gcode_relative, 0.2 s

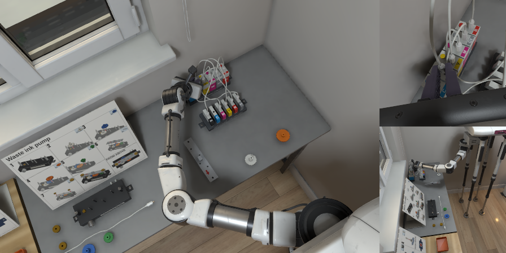R 902 -11 141, 45 -57 -69, -78 -62 1, 11. Base. Camera 309 246 1245, 37 -12 -92, -49 -87 -8

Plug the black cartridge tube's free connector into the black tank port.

G91 G1 X1.1 Y0.0 Z-6.9 A-0.1 B-0.5 C0.0 S0.2
